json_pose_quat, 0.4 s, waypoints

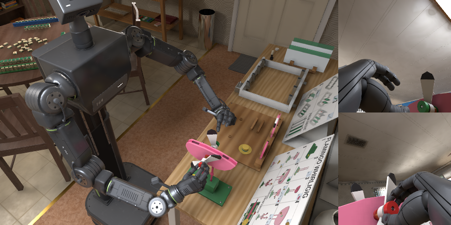R 533 -25 219, 2 100 0, 75 -2 66, 18, tips 13 22 105, 20 53 105, 5 53 106, -9 33 52, -18 33 48. L 519 183 221, 22 -97 0, -44 -10 -89, 36, tips 13 -15 105, 20 -64 106, 5 -64 106, -8 -34 55, -18 -33 50. Base. Camera 733 -494 981, -41 59 -70, 84 53 -4
{"right": {"position": [0.533, -0.025, 0.219], "rotation": [0.283, -0.298, -0.640, -0.649], "gripper": 0.018, "thumb": [0.013, 0.022, 0.105], "index": [0.020, 0.053, 0.105], "middle": [0.005, 0.053, 0.106], "ring": [-0.009, 0.033, 0.052], "little": [-0.018, 0.033, 0.048]}, "left": {"position": [0.519, 0.183, 0.221], "rotation": [0.087, 0.242, -0.664, 0.703], "gripper": 0.036, "thumb": [0.013, -0.015, 0.105], "index": [0.020, -0.064, 0.106], "middle": [0.005, -0.064, 0.106], "ring": [-0.008, -0.034, 0.055], "little": [-0.018, -0.033, 0.050]}, "base": [0.000, 0.000, 0.000]}

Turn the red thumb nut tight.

{"right": {"position": [0.534, -0.025, 0.219], "rotation": [0.411, -0.423, -0.564, -0.579], "gripper": 0.003, "thumb": [0.013, 0.033, 0.102], "index": [0.019, 0.048, 0.103], "middle": [0.005, 0.047, 0.103], "ring": [-0.009, 0.034, 0.050], "little": [-0.018, 0.033, 0.046]}, "left": {"position": [0.519, 0.184, 0.221], "thumb": [0.014, -0.015, 0.105], "index": [0.020, -0.063, 0.105], "little": [-0.017, -0.033, 0.049]}}
